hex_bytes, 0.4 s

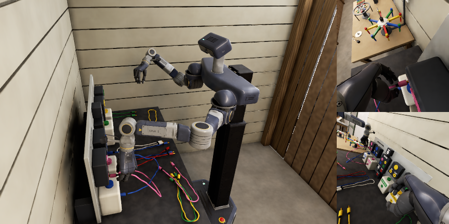R -184 681 1584, -4 94 -35, -59 -30 -75, 24, tips 15 27 124, 24 66 125, 6 67 126, -10 40 66, -21 39 59. L -203 779 771, -37 88 28, -37 -42 83, 19, tips 15 -31 124, 24 -66 125, 6 -64 125, -10 -40 66, -21 -39 59. Base. Camera 1014, 1 51 86, 100 -2 0

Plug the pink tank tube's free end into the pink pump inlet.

801804801800800800BFD8008008008008008008008008008008008008008008007EB80F826802818856EEE7F88198067FE8097FF80080D8088017F48087FC80C800800800800
